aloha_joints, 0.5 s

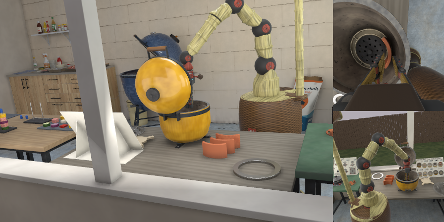R joints 29 4 32 100 0 43 38, 467 -243 195, 0 -1 -100, -92 -39 0, 25. Torso joints 193. Base. Camera 1833 1170 671, -62 -74 -25, -75 66 -11
[0.507, 0.064, 0.562, 1.753, -0.005, 0.751, 0.671, 0.19, 0.193, 0.000, 0.000, 0.000]

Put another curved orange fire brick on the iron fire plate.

[0.321, -0.026, 0.521, 1.795, 0.000, 0.846, 0.844, 0.37, 0.193, 0.000, 0.000, 0.000]
